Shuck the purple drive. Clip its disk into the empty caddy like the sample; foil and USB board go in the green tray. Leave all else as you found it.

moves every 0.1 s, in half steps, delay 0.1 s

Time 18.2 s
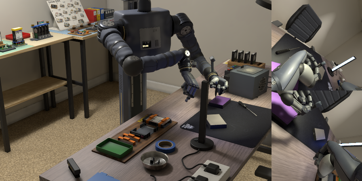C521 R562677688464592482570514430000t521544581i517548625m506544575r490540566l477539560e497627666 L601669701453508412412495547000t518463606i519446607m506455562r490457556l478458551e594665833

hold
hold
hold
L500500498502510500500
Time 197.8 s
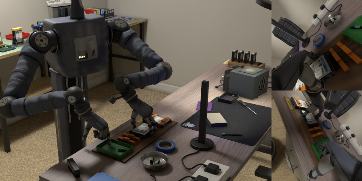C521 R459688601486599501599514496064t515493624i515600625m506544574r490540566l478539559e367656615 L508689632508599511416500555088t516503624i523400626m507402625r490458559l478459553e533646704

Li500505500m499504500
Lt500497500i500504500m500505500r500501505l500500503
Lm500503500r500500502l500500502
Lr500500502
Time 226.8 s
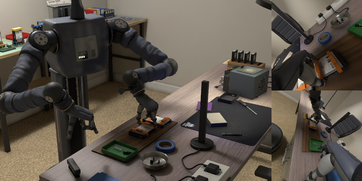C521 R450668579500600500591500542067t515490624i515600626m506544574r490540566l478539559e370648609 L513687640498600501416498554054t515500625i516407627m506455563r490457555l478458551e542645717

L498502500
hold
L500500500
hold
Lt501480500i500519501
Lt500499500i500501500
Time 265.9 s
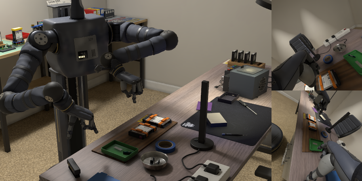C521 R450668579500600500591500542067t515490624i515600626m506544574r490540566l478539559e370648609 L498655631522594475420533551000t521456582i517452625m506456575r490460567l478462560e538603691

Lt496550524i504459497m498443535r498444548l495456546
Lt498537505i504475495m499459515r499444526l494434525
Lt499517498i503490497m500475501r499462504l496452503
Lm500489499r500482498l498476493
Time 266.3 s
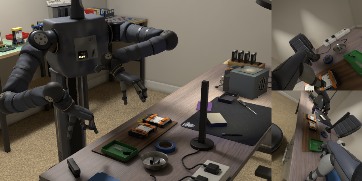C521 R450668579500600500591500542067t515490624i515600626m506544574r490540566l478539559e370648609 L498655631522594475420533551089t515506625i519399626m504405626r488411624l474421610e538603691

Ll500491496
Lr500497499
hold
hold
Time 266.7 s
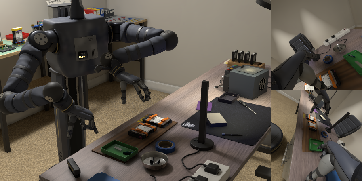C521 R450668579500600500591500542067t515490624i515600626m506544574r490540566l478539559e370648609 L498655631522594475420533551096t515512623i520398625m504394625r488393622l472396603e538603691

hold
hold
hold
hold
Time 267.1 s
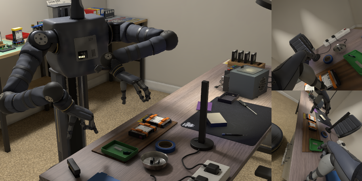C521 R450668579500600500591500542067t515490624i515600626m506544574r490540566l478539559e370648609 L498655631522594475420533551096t515512623i520398625m504394625r488393622l472397603e538603691

hold
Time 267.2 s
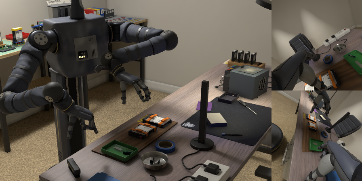C521 R450668579500600500591500542067t515490624i515600626m506544574r490540566l478539559e370648609 L498655631522594475420533551096t515512623i520398625m504394625r488393622l472397603e538603691

hold
hold
hold
hold
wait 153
done
